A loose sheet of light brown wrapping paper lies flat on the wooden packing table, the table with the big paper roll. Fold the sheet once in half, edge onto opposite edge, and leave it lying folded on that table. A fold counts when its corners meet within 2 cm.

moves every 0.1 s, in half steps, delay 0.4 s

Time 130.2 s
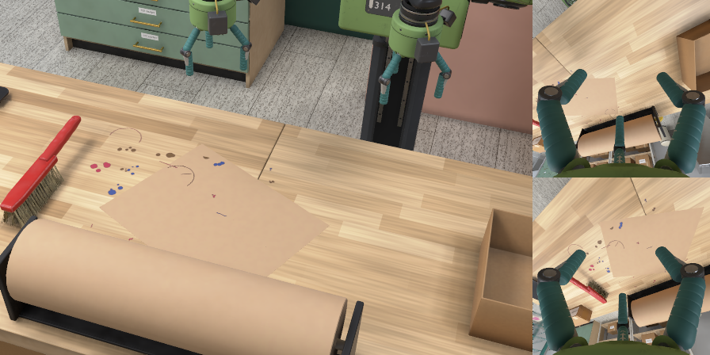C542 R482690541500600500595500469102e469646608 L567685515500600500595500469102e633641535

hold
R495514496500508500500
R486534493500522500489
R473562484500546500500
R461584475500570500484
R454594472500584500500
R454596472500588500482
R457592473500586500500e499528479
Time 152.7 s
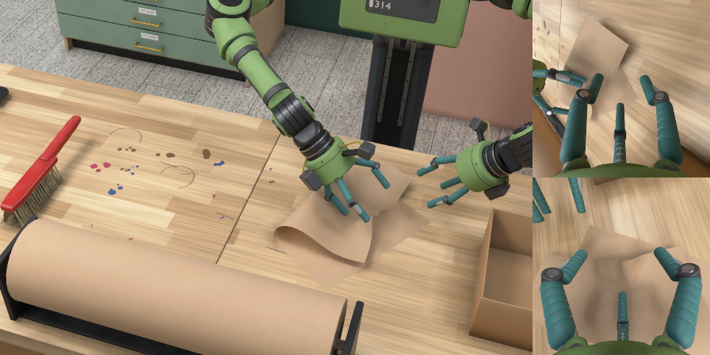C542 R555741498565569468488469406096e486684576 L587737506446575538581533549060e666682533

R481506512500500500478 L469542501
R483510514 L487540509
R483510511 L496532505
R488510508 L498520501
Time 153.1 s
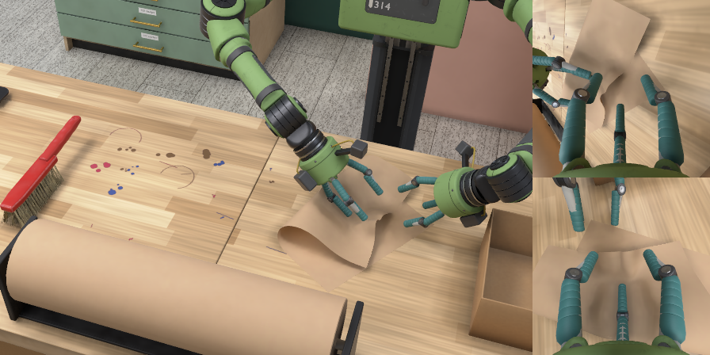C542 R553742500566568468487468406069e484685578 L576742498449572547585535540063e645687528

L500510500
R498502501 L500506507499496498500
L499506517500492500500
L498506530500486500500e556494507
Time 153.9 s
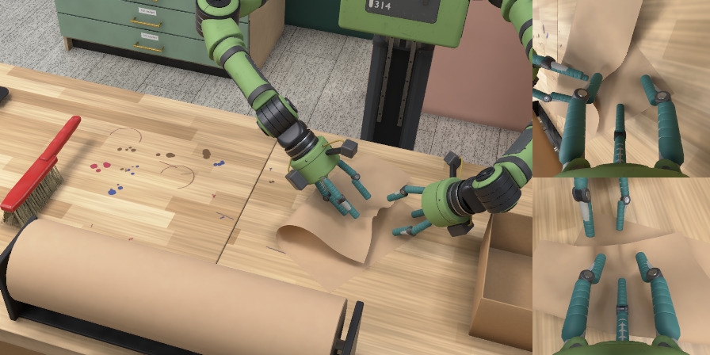C542 R549744502566568468487468406051e482686581 L573747501447572545583535543063e647690528

L497506559502476499500
L498504556502476499500
L497504552503480501500
L499504543503484501500
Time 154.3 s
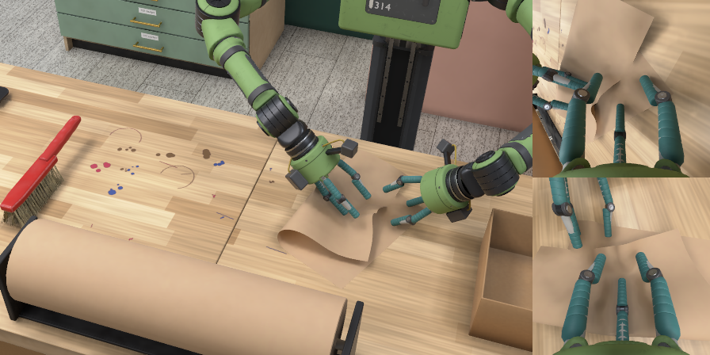C542 R550744502566568468487468406051e482686581 L573747509442572538578535552063e658688531

L499504532503488501500
L501504521
hold
hold
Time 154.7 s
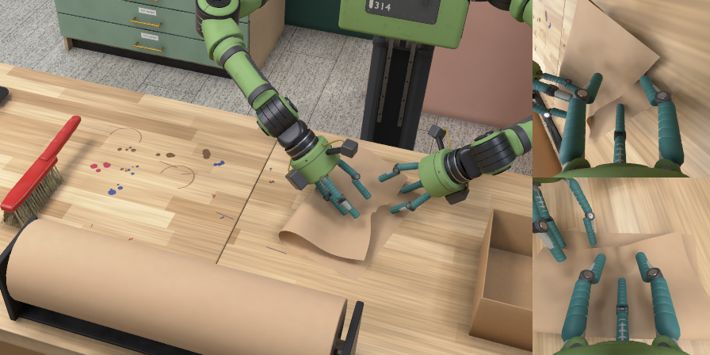C542 R550744502566568468487468406051e482686581 L572747517437572530570535562063e666687533

hold
hold
L510494496
R499500498501500502497 L520482490502500499497
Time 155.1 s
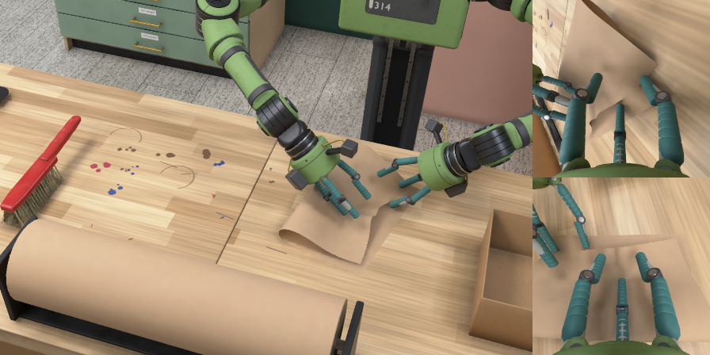C542 R550744502566568468487468406051e482686581 L572747520436572528568535564063e668686534

R502502496502500503500 L525474479501504497500
R505502492505500508495 L522470474498508497494
R509504487509500513500 L518476472496516493500
R510506482512500519493 L512480471495520492497
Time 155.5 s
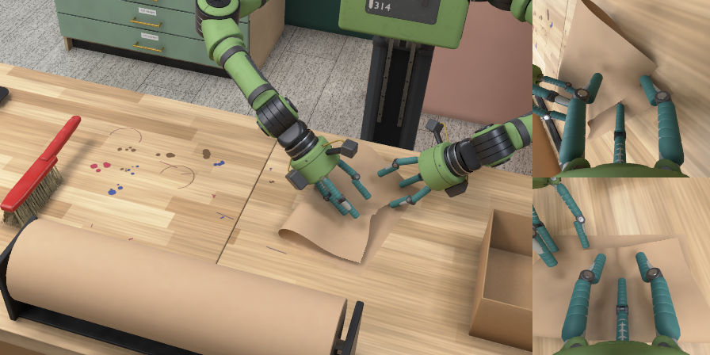C542 R549744502566568468487468406049e482686580 L573747519437572529568535564061e669686535

R512508478515500524500 L509486473495520492500
R513510475517500527494 L506490480497516492500
R511508476517500527500 L501496490
R509508480516500525493 L496498498499504498500
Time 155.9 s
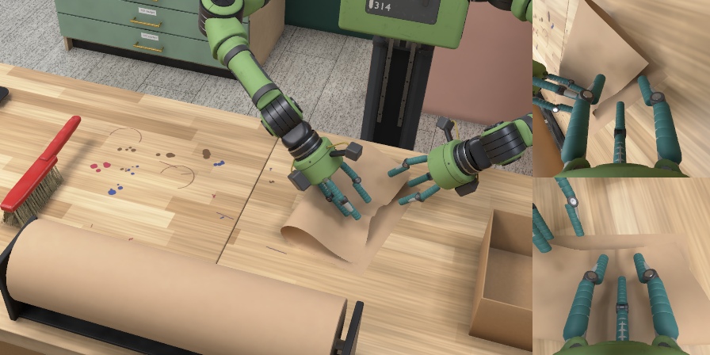C542 R550744500562573471489471405037e485684577 L577742515441574532574534559051e668684534

R506510487515502524500 L489500505
R502514492514500522500 L485500510
R501514494511500517500 L485500510
R501514497506500510500
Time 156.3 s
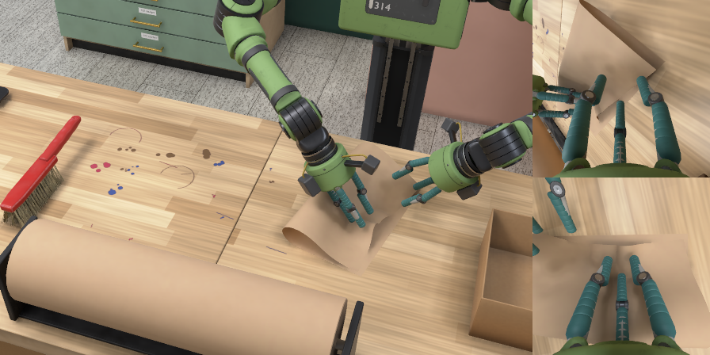C542 R552746496550584479493479402024e495679569 L577741512446576535579532553051e664683532

hold
R500506500499500503497
hold
R500504500500500500500
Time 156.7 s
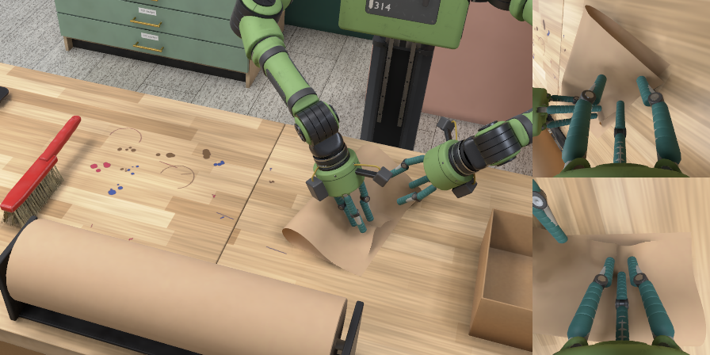C542 R553748495541590485495486401024e502678566 L575741514446576535579532553051e663683532

R500502500
hold
hold
hold
